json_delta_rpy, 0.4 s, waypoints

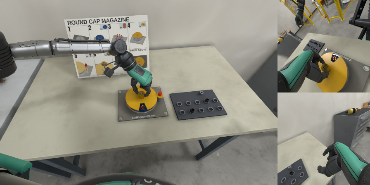R 454 -406 149, 41 57 -71, 81 -58 1, 25, tips 15 19 124, 15 75 126, 6 43 74, -10 40 66, -21 39 59. L 452 97 76, 0 2 -100, 14 99 2, 13, tips 15 -28 124, 15 -67 125, 7 -45 63, -10 -43 56, -22 -42 51. Base. Head 13 49. Camera 93 18 533, 61 15 -77, 23 -97 -1

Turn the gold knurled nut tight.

{"right": {"position": {"x": 0.2, "y": -0.2, "z": -0.1}, "thumb": {"thumb_x": -0.1, "thumb_y": 0.1, "thumb_z": 0.0}, "index": {"index_x": -0.2, "index_y": -0.4, "index_z": 0.0}, "middle": {"middle_x": -0.1, "middle_y": -0.1, "middle_z": 0.0}, "ring": {"ring_x": 0.0, "ring_y": 0.1, "ring_z": -0.3}, "little": {"little_x": 0.7, "little_y": -0.5, "little_z": 0.0}}, "left": {"position": {"x": 1.2, "y": 0.2, "z": -0.4}, "rotation": {"roll": -0.7, "pitch": 0.8, "yaw": -49.7}, "grip": 0.00, "thumb": {"thumb_x": 1.4, "thumb_y": -16.4, "thumb_z": -4.8}, "index": {"index_x": 2.6, "index_y": 17.0, "index_z": -5.0}, "middle": {"middle_x": 0.0, "middle_y": -0.1, "middle_z": 0.0}, "ring": {"ring_x": -0.5, "ring_y": 0.5, "ring_z": 0.5}, "little": {"little_x": 0.7, "little_y": 0.8, "little_z": 0.6}}}
